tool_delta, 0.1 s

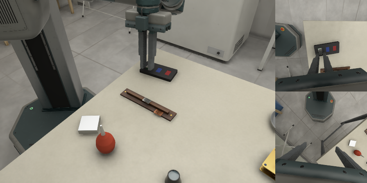R -413 280 378, 0 100 0, 100 0 1, 128. L 5 443 599, -5 97 -22, 86 -7 -50, 17. Camera 474, -4 68 73, 100 6 0

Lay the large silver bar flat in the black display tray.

R500500500500500500500 L501500502500500500499
